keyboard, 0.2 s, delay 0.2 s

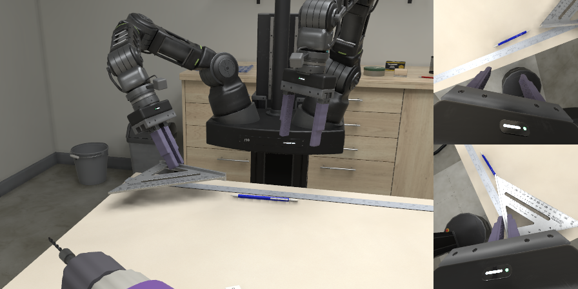R -100 359 976, 44 87 -24, -49 0 -87, 11. L 187 290 959, -10 99 -3, -67 -5 74, 75. Camera 1318, 0 31 95, 100 0 0

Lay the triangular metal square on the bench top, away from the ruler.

R> d4 r1 s28 i1 e8 x11 L> a19 f9 s15 k1 e8 j1 x41
